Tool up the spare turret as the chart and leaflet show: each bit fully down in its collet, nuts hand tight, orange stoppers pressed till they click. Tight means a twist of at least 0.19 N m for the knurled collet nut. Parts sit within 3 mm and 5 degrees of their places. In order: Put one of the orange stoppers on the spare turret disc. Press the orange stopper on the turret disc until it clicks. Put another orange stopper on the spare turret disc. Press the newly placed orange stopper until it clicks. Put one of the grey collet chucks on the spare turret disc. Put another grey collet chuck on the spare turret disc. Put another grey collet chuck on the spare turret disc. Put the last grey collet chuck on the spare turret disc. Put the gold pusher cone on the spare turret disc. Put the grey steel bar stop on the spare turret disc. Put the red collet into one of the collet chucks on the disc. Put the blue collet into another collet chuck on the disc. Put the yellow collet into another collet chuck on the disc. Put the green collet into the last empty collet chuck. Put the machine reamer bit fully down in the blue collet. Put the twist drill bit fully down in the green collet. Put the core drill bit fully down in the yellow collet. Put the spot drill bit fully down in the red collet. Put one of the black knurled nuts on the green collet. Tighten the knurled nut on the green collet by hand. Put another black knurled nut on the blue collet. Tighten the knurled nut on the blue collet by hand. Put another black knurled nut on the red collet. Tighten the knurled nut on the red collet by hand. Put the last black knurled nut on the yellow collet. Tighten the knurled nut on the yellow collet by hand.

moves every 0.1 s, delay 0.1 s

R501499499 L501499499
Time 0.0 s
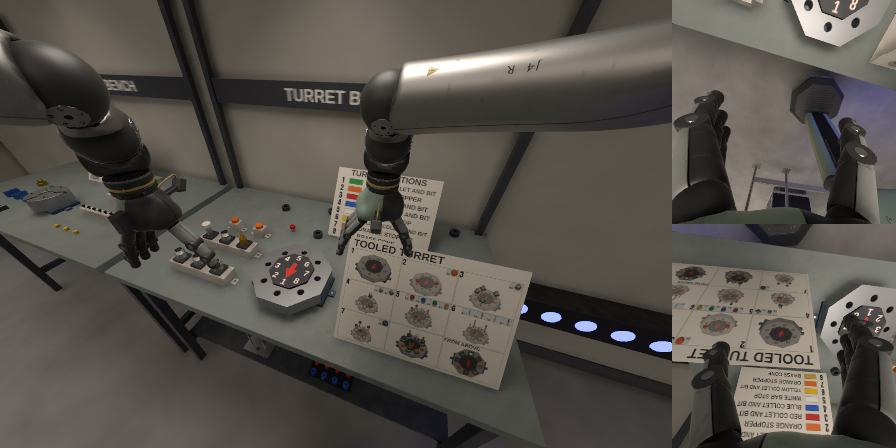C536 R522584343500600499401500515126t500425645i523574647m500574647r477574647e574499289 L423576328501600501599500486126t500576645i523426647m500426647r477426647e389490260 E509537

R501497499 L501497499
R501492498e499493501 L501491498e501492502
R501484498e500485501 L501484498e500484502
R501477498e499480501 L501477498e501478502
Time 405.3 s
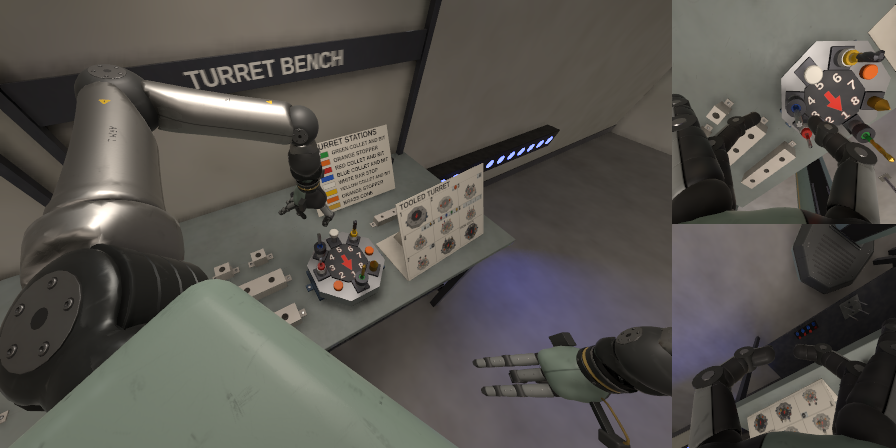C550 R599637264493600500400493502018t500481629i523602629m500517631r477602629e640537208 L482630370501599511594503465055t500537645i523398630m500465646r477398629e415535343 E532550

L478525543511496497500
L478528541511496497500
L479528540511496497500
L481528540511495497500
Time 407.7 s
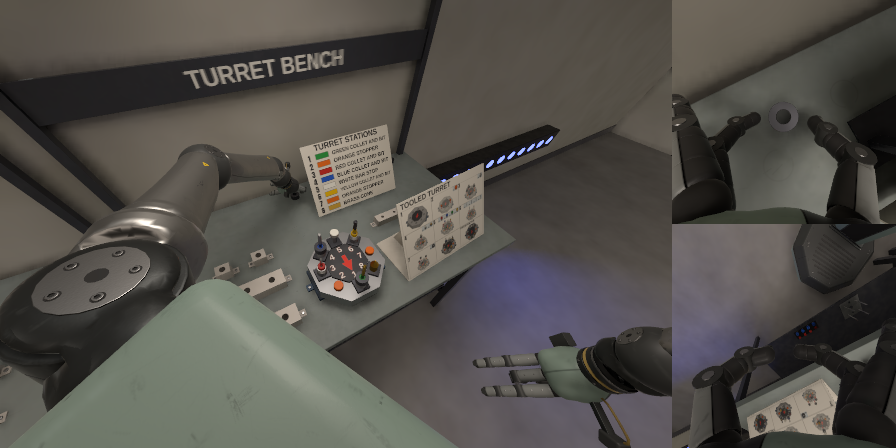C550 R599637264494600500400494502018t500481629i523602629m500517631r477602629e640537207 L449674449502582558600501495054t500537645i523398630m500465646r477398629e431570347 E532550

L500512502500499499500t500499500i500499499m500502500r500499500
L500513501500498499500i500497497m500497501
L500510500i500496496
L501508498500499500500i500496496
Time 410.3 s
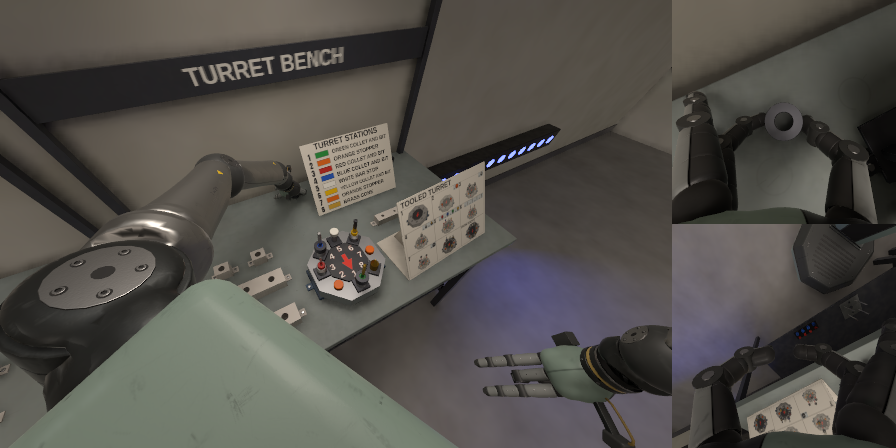C550 R599636263494600500400494502018t500481629i523602629m500517631r477602629e640536206 L449677449501582557600500498034t500526644i523411640m500474646r477411640e431571347 E532550

L506468466501497497500e453475490
L507470461501496496500r500502501e459478488
L508475458501495496500r500503502e466483487
L510477457500494495500
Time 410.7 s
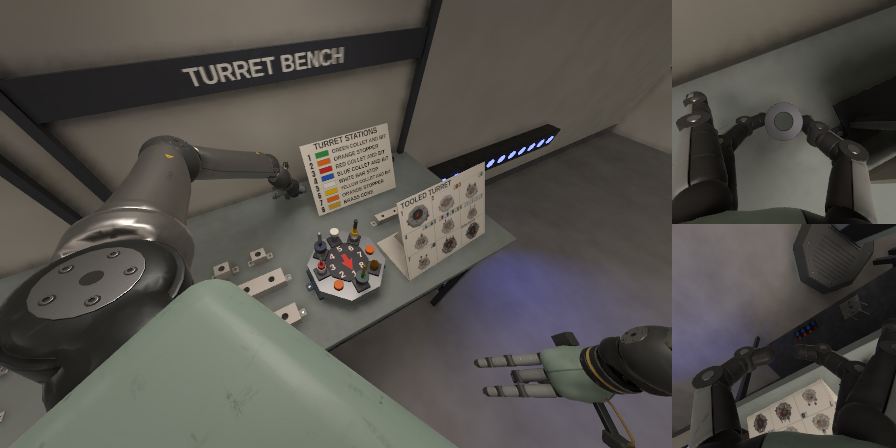C550 R599636263494600500400494502018t500481629i523602629m500518631r477602629e640536206 L452666437502581559600496502034t500526644i523411640m500474646r477413641e416563343 E532550

L511477456500493494500
L511477454500492494500
L511477452500492494500
L512478451500491493500r500499499
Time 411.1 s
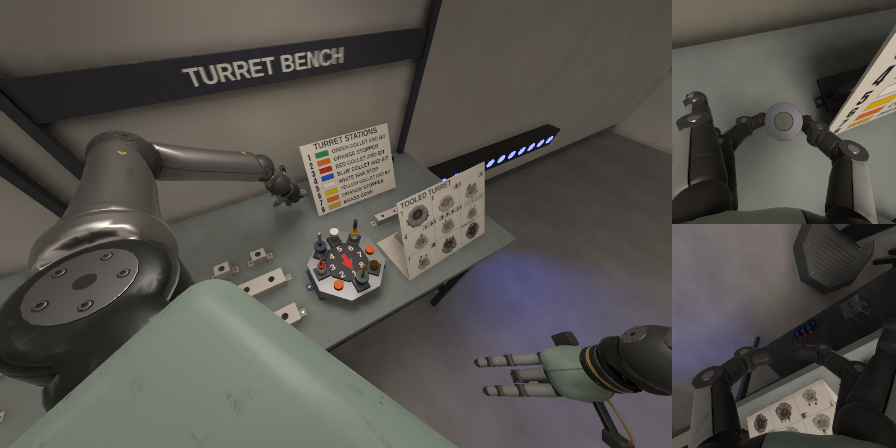C550 R599636264494600500400494502018t500481629i523602629m500517631r477602629e640536207 L456656419502580559599488512034t500526644i523411640m500474646r477415643e403558336 E532550

L512478452500491493500
L512479452499490493500r500500499
L512480452499490493500r500502501
L512480452499489493500r500504502
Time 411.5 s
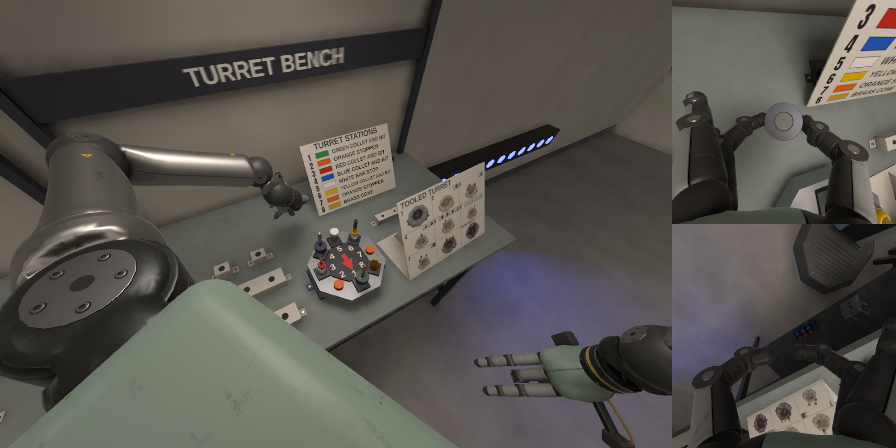C550 R599636264494600500400494502018t500481629i523602629m500517631r477602629e640536207 L462646396503580560593477527034t500526644i523411640m500474646r477416642e394555329 E532550

L514480451498488493500r500505502
L515481451497488494500e519494517
L513484458498489496500r500503501e527493523
L510488470498491498500e529494522
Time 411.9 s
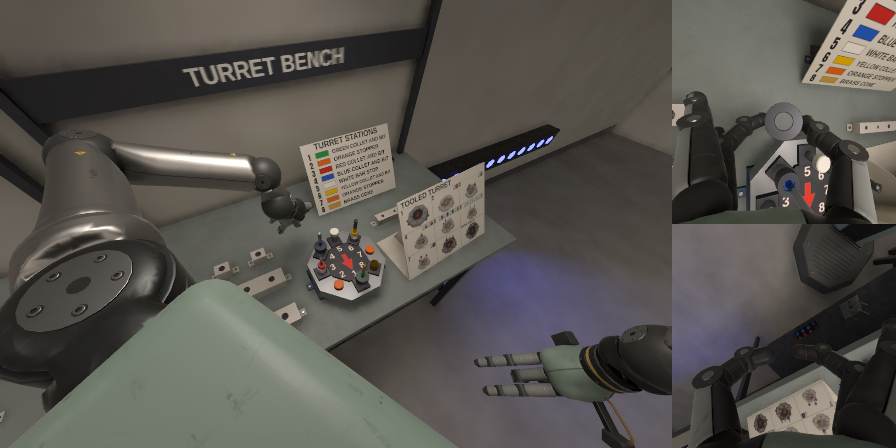C550 R599636264494600500400494502018t500481629i523602629m500517631r477602629e640536207 L469638375501581558585468542034t500526644i523411640m500474646r477421644e399553334 E532550

L508493478498493500500e531492523
L508495480498494500500e536480523
L507494481498494500500e541466522
L507493481498493501500e550460521
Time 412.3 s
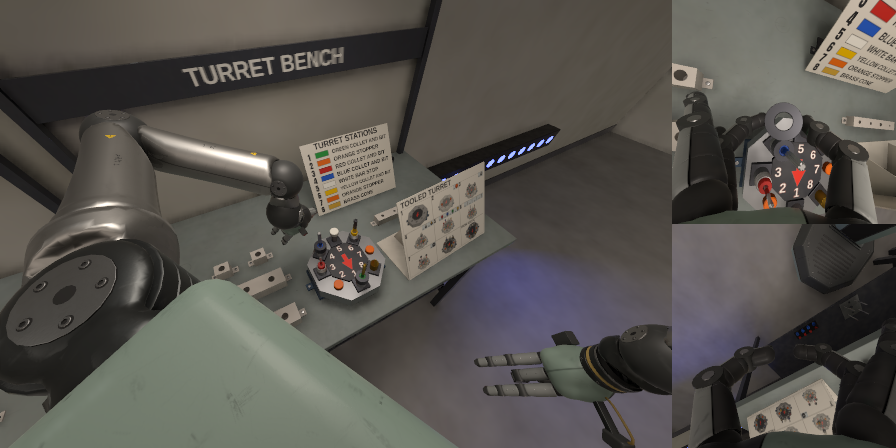C550 R599636264494600500400494502018t500481629i523602629m500518631r477602629e640536207 L473635365498582557580467551034t500526644i523411640m500474646r477421645e413544342 E532550

L510492477497491503500e567455520
L513492474496489504500e576457516
L515493474495488506500e579463507
L518497473495487508500e584468500
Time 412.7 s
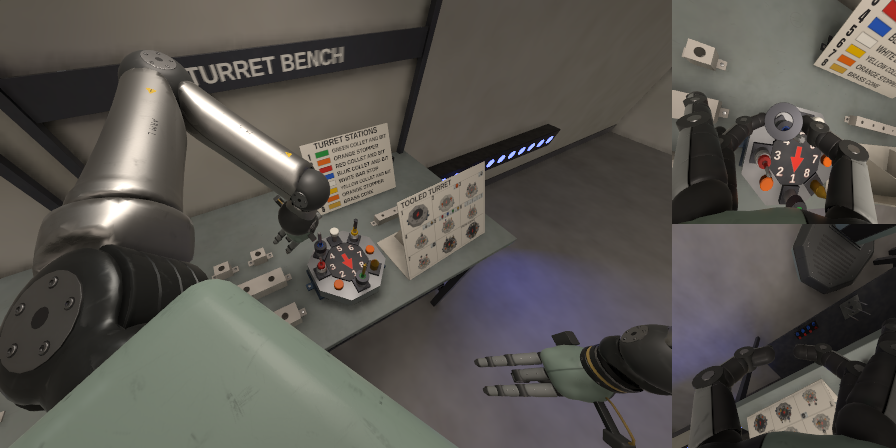C550 R599636264494600500400494502018t500481629i523602629m500517631r477602629e640536207 L477632356487585552573473563034t500526644i523411640m500474646r477422645e442526349 E532550

L519501474494487510500e583477491
L520505476494487512500e577484486
L520509478494487512500e570492483
L518513481494487511500e559501483
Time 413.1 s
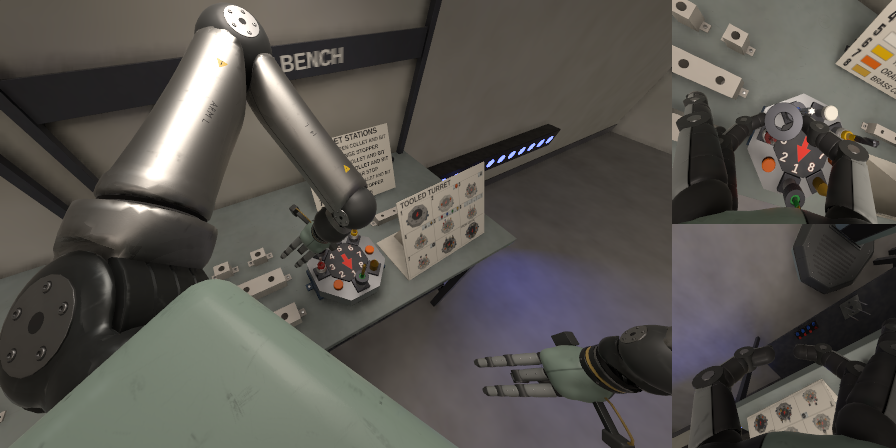C550 R599636264494600500400494502018t500481629i523602629m500517631r477602629e640536207 L484632347468585543564486576034t500526644i523411640m500474646r477422645e468519346 E532550

L515512485495489510500e545506486
L508507491e523505492
Le506501498
hold
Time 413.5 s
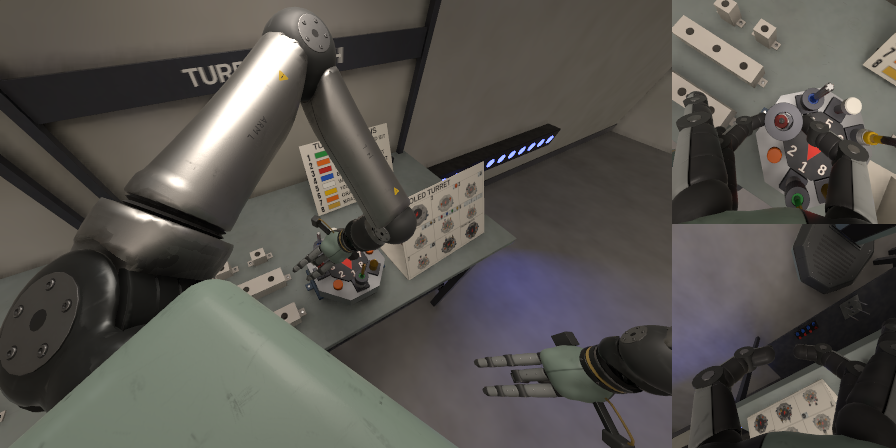C550 R599636264493600500400493502018t500481629i523602629m500517631r477602629e639536207 L490637341451582531553499585034t500526644i523411640m500474646r477422645e487520340 E532550

hold
L499500499499500500500
hold
L499503500500500500500
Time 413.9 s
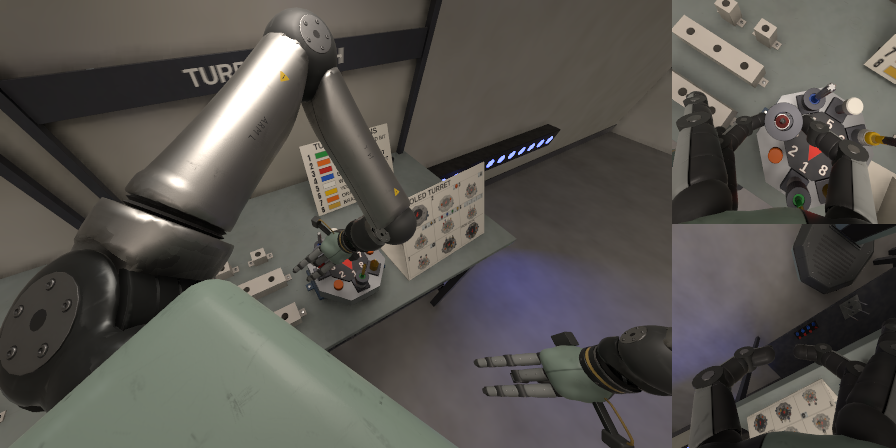C550 R599636264494600500400494502018t500481629i523602629m500517631r477602629e640536207 L490637340451582531553500585034t500526644i523411640m500474646r477422645e487520341 E532550

L498508500501500500500
L497513500502500500500
L498517500502500500500
L499519500
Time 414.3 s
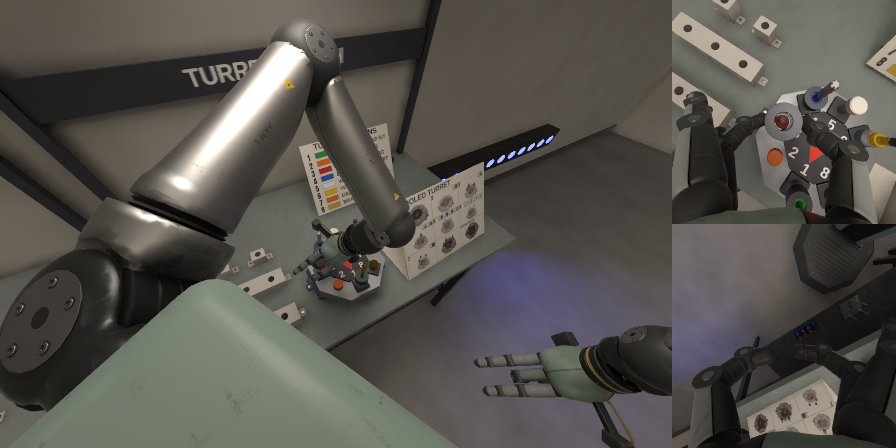C550 R599636264493600500400493502018t500481629i523602629m500517631r477602629e639536207 L489640341451581532553499585034t500526644i523411640m500474646r477422645e489524341 E532550

L499519500501500500500
L499516499
L499513499
L499508499
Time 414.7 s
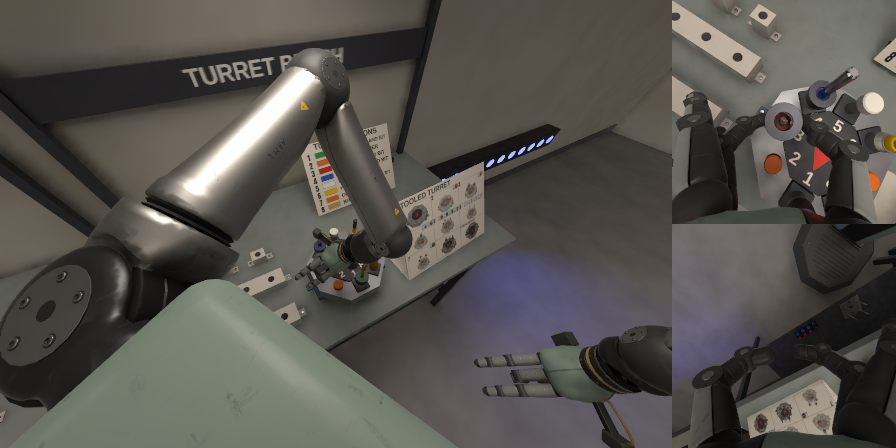C550 R599636264493600500400493502018t500481629i523602629m500517631r477602629e639536207 L490649341451581533553498585034t500526644i523411640m500474646r477422645e493532342 E532550

L498503499
hold
hold
hold
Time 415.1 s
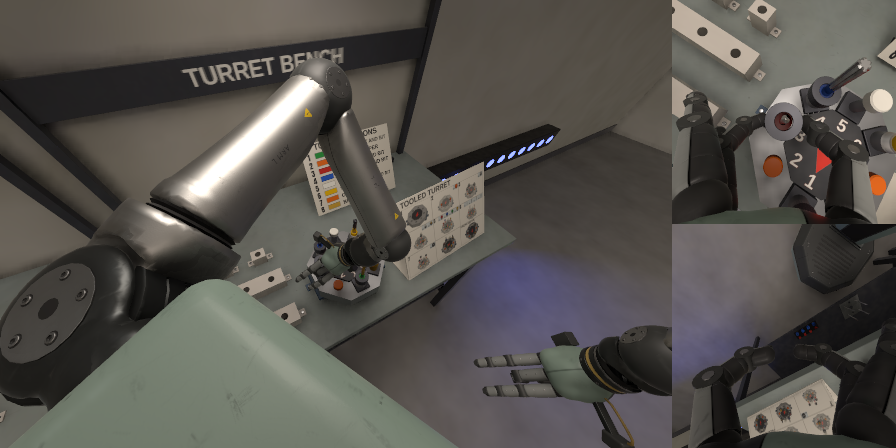C550 R599636264493600500400493502018t500481629i523602629m500518631r477602629e639536207 L489651341451581533553498585034t500526644i523411640m500474646r477422645e493533342 E532550

L499499500
hold
L498500501
hold
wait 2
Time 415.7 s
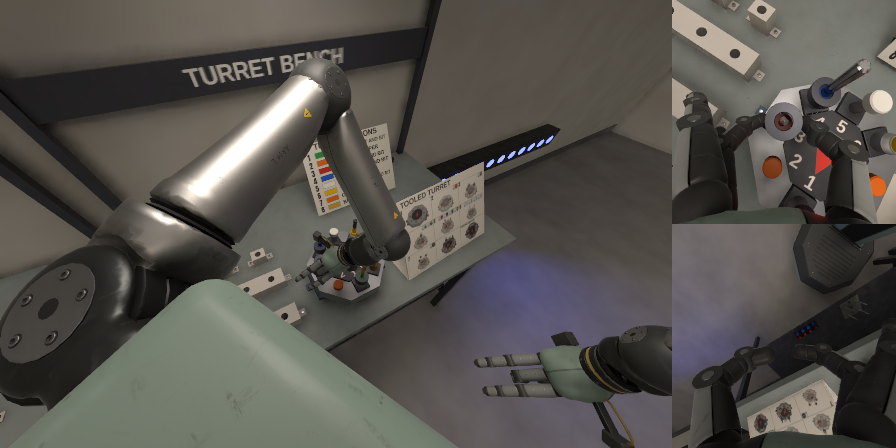C550 R599636264493600500400493502018t500481629i523602629m500518631r477602629e639536207 L489651341451581533553498585034t500526644i523411640m500474646r477422645e493533342 E532550

L499500499
L499502499
L499504500
L499505500
L499505499
